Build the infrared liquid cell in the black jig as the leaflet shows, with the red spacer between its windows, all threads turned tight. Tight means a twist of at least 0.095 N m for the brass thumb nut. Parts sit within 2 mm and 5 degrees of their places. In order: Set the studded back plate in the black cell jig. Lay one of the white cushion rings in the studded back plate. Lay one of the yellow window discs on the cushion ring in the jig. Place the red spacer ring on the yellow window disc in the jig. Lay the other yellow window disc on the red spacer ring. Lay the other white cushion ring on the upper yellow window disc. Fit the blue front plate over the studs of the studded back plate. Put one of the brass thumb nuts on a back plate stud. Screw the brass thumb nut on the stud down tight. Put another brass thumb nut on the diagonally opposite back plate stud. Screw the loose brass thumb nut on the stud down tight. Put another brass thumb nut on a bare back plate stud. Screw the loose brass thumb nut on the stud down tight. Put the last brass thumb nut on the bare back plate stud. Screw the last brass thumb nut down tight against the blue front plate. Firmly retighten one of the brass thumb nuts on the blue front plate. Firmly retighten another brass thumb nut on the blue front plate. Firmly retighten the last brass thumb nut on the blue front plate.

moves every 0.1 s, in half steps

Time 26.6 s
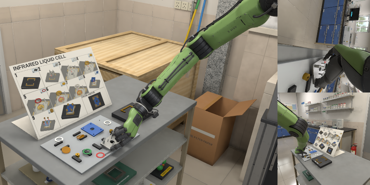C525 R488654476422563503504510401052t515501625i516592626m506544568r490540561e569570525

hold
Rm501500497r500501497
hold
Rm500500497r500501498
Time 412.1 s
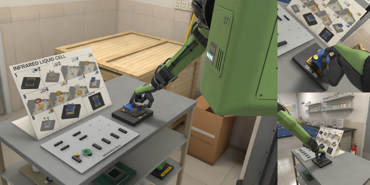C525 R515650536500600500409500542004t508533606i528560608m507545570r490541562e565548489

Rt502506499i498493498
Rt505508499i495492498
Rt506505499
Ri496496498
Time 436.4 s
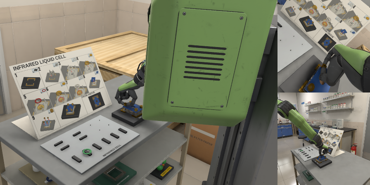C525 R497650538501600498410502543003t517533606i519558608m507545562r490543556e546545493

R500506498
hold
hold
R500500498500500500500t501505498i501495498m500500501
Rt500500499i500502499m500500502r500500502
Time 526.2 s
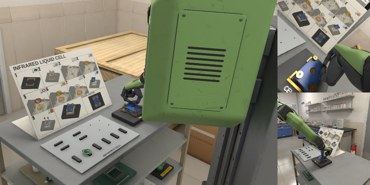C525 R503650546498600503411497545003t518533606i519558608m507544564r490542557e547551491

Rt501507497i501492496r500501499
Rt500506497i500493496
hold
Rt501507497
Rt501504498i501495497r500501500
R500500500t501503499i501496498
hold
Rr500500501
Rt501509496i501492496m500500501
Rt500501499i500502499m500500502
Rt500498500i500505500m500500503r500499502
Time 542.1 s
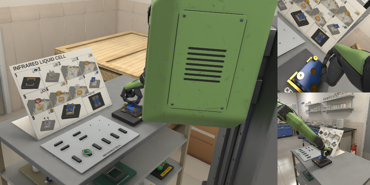C525 R503650546498600503412497547003t516533606i520559608m506545563r490543555e547551491

R500502502t500496501i500504500
R500500500t500495501i500506500m500500501r500500501
Rt500491501i499512500m500499505r500498505
Rt500491501i497509500m500498507r500498507
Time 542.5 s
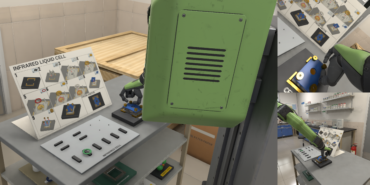C525 R503650546499600503412498547015t515526607i520568608m506544565r490542558e547551491

Rt501492501m500498508r500498508
Rt502495499i498500499m500500506
Rm500501504r500500504
Rm500501503r500500502
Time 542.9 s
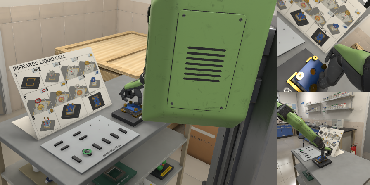C525 R503650546499600503412498547022t517519606i517570607m506543573r490540565e547550491

Rt500503500
hold
Rt500504500
Rt500502500
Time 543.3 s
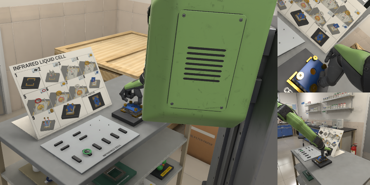C525 R503650546499600503412498547019t517523606i517570607m506544574r490540566e547550491

hold
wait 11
R500498498500494500500
R501496496500490500500
R501496496500490500500
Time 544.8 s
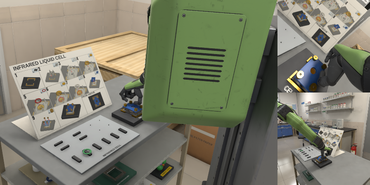C525 R503650546499600503410498544018t517523606i517570607m506544574r490540566e547550491

R501496496502488500500
R501496496502488500500
hold
hold
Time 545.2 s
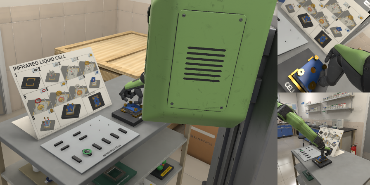C525 R503650545498600504407497538018t517523606i517570607m506544574r490540566e547550491

hold
Rt500504500i500495500
hold
hold
Rt500503500i500495500
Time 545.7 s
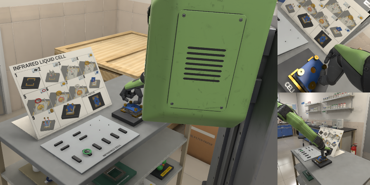C525 R503650545498600504408497538013t517527606i517566607m506544574r490540566e547550491

hold
Ri500495500
Rt501502500i501495500
Rt501503500i501495500
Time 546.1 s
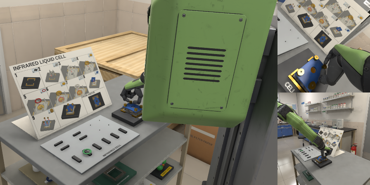C525 R503650545498600503408497538008t517529607i518561608m506543574r490540566e547550491

Rt500504500i500500499
Rt500504500i500501500
Rt500504500
hold
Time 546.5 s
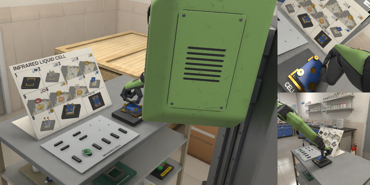C525 R503649545498600503408497538003t518534607i518561608m506544574r490540566e547550491

Rt500501498i500497498
Rt501507495i502490495m500500497r500500498
Rt502513492i503485492r500500497
Rt502514492i503485491m500500497
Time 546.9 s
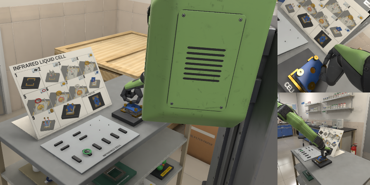C525 R503649546498600503408497538002t518535606i519559608m506544572r490540564e547550491

Rt502516492i503484491m500500497r500500497
Rt502516491m500500497r500500497
Rm500500497
Rm500500497r500500497
hold
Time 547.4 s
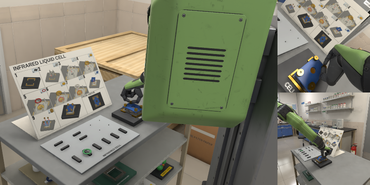C525 R503649545498600503407497538002t517535606i518559608m506544568r490540560e547550491

Rm500500497r500501497
hold
Rm500500497r500501498
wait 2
Rm500501499r500501499
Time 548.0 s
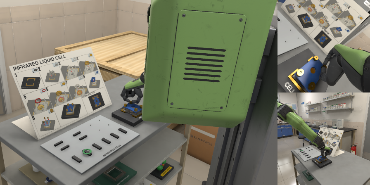C525 R503649545498600504407497538002t517535606i518559608m506544563r490542556e547550491

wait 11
R500500500500502500500
R500502502500506500500
hold
hold
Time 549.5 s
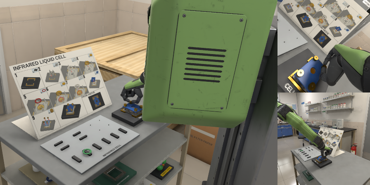C525 R503649545498600503408497540002t517535606i518559608m506545563r490543556e547550491

hold
Rt501508496i502491496
Rt500501500i500499500
Rt500498500i500501500
Rt500497501i499503500
Rt500496501i499505500
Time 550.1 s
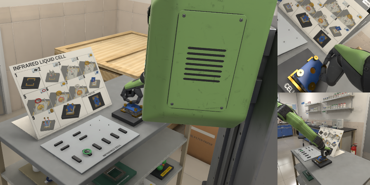C525 R503650546498600504408497540005t517533606i518560608m506545563r490543556e547550491

Rt499492500i499509500m500499503r500499502
Rt499492500i499509499m500499506r500499505
Rr500497506
Rt500497500i500502500m500500506r500498506
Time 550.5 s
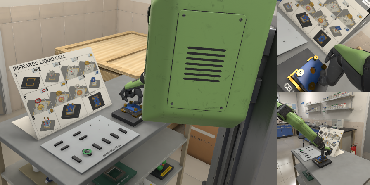C525 R503650546498600503408497540017t517525607i517570607m506544568r490541560e547550491

Rm500500506r500499505
Rr500500504
hold
Rm500500501
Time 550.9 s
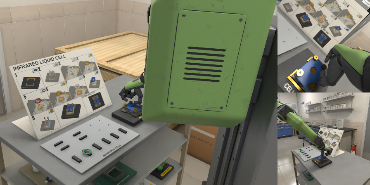C525 R503650546498600503408497540018t517524606i517570608m506543574r490540566e547550491

hold
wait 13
R501498496500494500500
R501496496500490500500
R500496498500492500500
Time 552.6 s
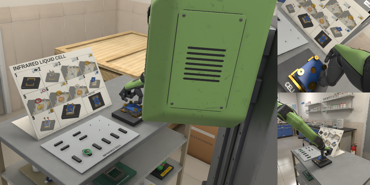C525 R503649545498600503407497537018t517524606i517570608m506543574r490540566e547550491

R500498498500494500500
R500498498500494500500
hold
hold
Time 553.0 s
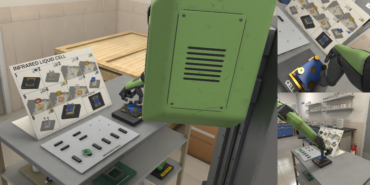C525 R503649545498600504406497533018t517524606i517570608m506543574r490540566e547550491

R500500498500500500500
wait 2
R500500500t500504500i500496500
Rt500505500i500495500
Ri501495500
Ri501495500
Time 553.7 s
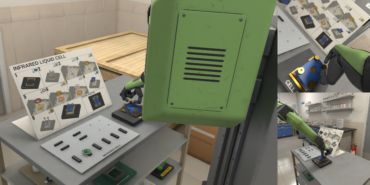C525 R503649545498600504406497533011t517528607i518565608m506543574r490540566e547550491

Ri501495500
Rt500502500i500495500
Rt500503500i500495500
Rt500504500i500495500
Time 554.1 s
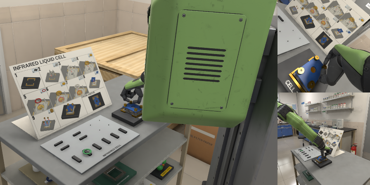C525 R503649545498600504406497533006t517531607i518560608m506543574r490540566e547550491

Rt501504500i500500499
Rt501504500i500501499
hold
Rt500503500
Rt500503500
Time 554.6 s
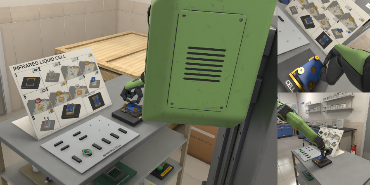C525 R503649545498600504406497533002t518535607i518561608m506543574r490540566e547550491

hold
Rt500501498i500497499
Ri501496498m500500498r500501499
Rt500502497i501495498m500500497r500501498
Rr500500497
Rt501504498i501495498m500500497r500500497
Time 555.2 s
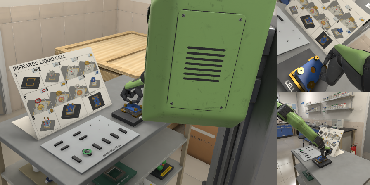C525 R503649545498600504406497534002t518535606i518560607m506543571r490541564e547550491

Rt500505498i501494498m500500497r500500497
Ri501494497m500500497r500500497
Rt500506497i501493497m500500497r500500497
Rt500507496i501492496m500500497
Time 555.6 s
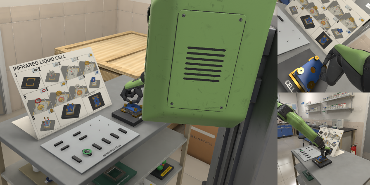C525 R503649545498600504406497534002t518535606i518560608m506544568r490540560e547550491

Rm500500497r500501498
Rm500500497r500501498
hold
Rm500501498r500501498
hold
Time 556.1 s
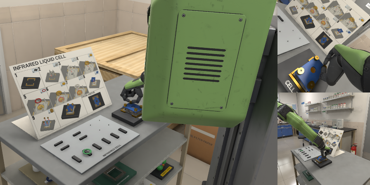C525 R503649545498600504406497533002t518535606i518560608m506544563r490542556e547550491

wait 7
Rt501509495i502491495r499501499
Rt501511494i502489494
Rt501510495i502490495m500501499
Rt501508496i502491496
Rt501507496i502492496
Rt501509495i502491495
Rt501510494i502489494
Rt501512493i502487493
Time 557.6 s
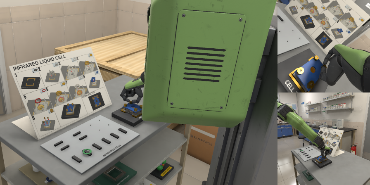C525 R503649545498600504406497534002t518536606i519560608m506546562r489543555e547550491

Rt501514492i502486492
Rt501516491i501484491
R500500498500502500500
R500500502500504500500t503516491
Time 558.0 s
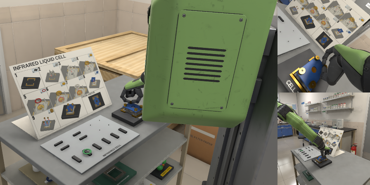C525 R503649544498600503406497534000t515537606i522557607m506546562r489543555e547550491

Ri499486491
hold
hold
Rt504508496i500492496
Rt501500500i500499500
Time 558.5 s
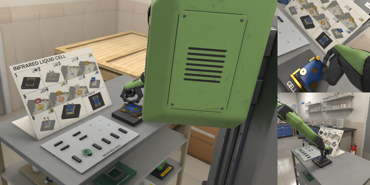C525 R503649544498600503406497535000t514537606i521557608m506546562r489543555e547550491

Rt500498500i500502500
Rt500497500i500503500
Rt499496500i500505500
Rt500491500i499508500m500499503r500499503
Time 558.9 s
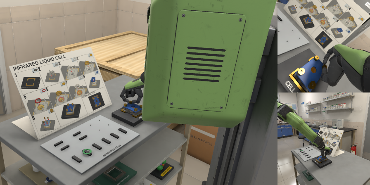C525 R503649545498600504406497535005t514533606i521561607m506546562r489543555e547550491

Rt501492499i497511500m500498507r500499505
Rt502492500i498508500m500498508
Rt502495501i497504500m500499507r501499505
Rm500500505r501499505
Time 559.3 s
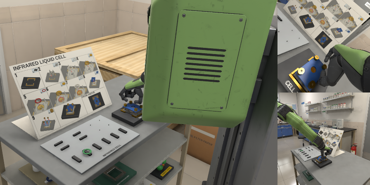C525 R503649545498600504406497535017t516524606i518570608m506543571r490542562e547550491

Rr500499505
Rm500500502r500499503
Rr500499502
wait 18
Rt501505500i500495500
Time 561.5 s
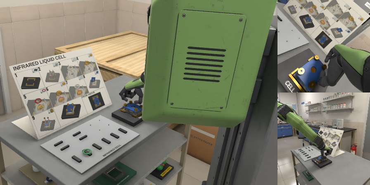C525 R503649545498600504406497535018t516524607i517570608m506543574r490540566e547550491

hold
Ri501495500
Ri500495500
Rt500501500i501495500
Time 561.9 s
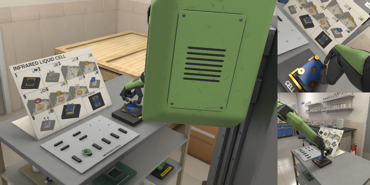C525 R503649545498600504406497535010t517529607i518564608m506543574r490540566e547550491

Rt500501500i500495500
Rt500503500i501495500
Rt500504500i500499500
Rt500504500i500501500
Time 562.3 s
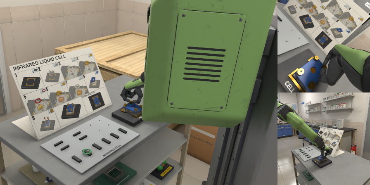C525 R503649545498600504406497535005t517532607i518560608m506543574r490540566e547550491

Rt500504500i500501500
Rt500503500
Rt500503500
Rt500503500
hold
Rt500501498i500495498r500500499
Rm500500498r500501498
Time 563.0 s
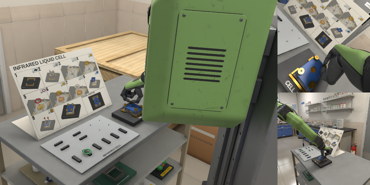C525 R503649545498600504406497535001t517536606i518561608m506543574r490540566e547550491

Rt501502498i501495498
R500500500t501503498i501495498m500500497r500501498
Rt500504498i501495497r500500498
Rt500505498i501494497m500500498r500500498
Rt500506497m500501498r500500498
Ri501493496r500500498
Rt501507497i502492496m500500498
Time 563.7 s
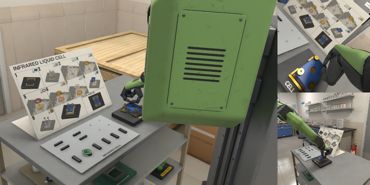C525 R503649545498600504406497535002t518535606i519560608m507544568r490541561e547550491

Rt501508496i502491496
Ri502491495r500501499
hold
Rt500510495i501490494m500501499r500501499
hold
Rt501511494i502488494m500500498r500500499
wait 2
Rt501513493i502487492m500501499r500500499
hold
Rt502514492i503486491m500501499r500501498
hold
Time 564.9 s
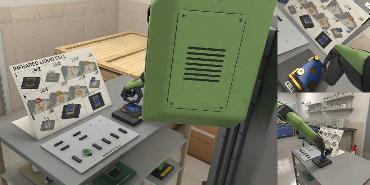C525 R503649545498600504406497535002t518535606i518560608m507545565r490543558e547550491

Rt502515491i503484491m500500499
hold
Rt502517490i503483490m500500499r500500499
hold
hold
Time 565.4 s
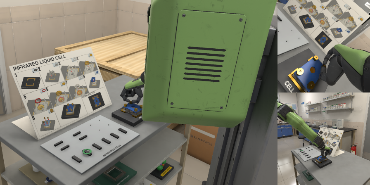C525 R503649545498600504406497535002t518535606i519560608m507545564r490543556e547550491

hold
hold
R500502500500502500500
R500502502500506500500
hold
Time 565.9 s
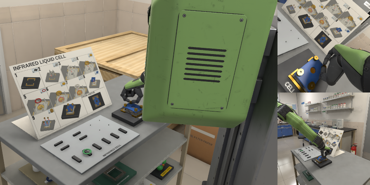C525 R503649545498600504407497537002t518535606i519560608m507545564r490543556e547550491

hold
R500502502500502500500
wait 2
Rt501509495i501491495
Rt501500500i500499500
Rt500498500i500501500
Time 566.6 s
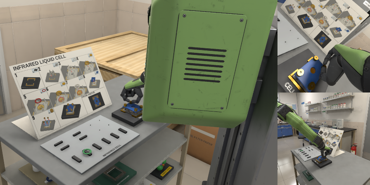C525 R503649545498600503408497538002t518535606i519559608m507545564r490543556e547550491

Rt500497501i500503500
R500502500t500496501i500505500
Rt499492501i499509500m500499503r500499502
Rt499492499i498509499m500499506r500499505
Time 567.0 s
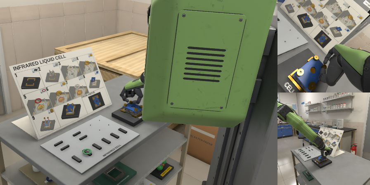C525 R503650546498600503408497538009t518530607i519565608m507545564r490543556e547551491

Rt499493500m500499507r500499505
Ri499502500m500500506r500499506
Rt500498500m500500505r500499505
Rr500499504
